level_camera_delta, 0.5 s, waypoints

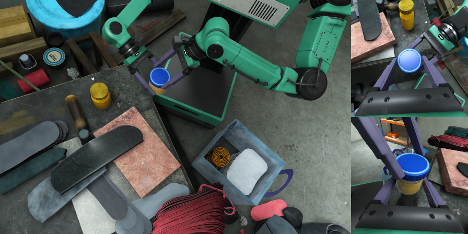R 82 784 382, 70 41 -59, -64 0 -77, 66. L 81 724 387, -55 81 -19, -33 0 94, 68. Camera 832, 16 93 32, 98 -17 0

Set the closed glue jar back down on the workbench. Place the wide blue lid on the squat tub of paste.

R500500500500500500490 L500504500500500500490
